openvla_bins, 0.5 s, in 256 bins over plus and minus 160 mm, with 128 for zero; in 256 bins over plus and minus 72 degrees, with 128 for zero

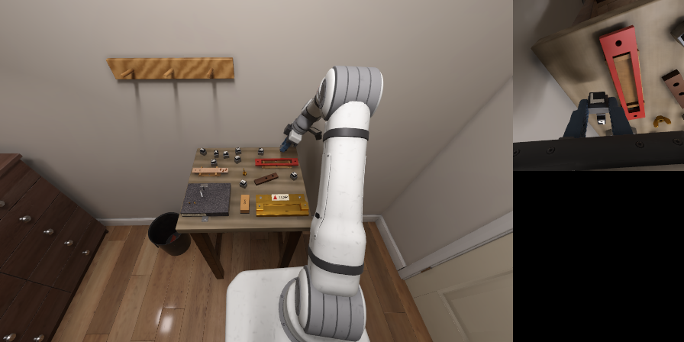R 127 -112 911, -39 51 77, -23 75 -62, 27. Camera 678, 0 -66 -75

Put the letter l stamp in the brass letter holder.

128 158 90 117 177 186 0
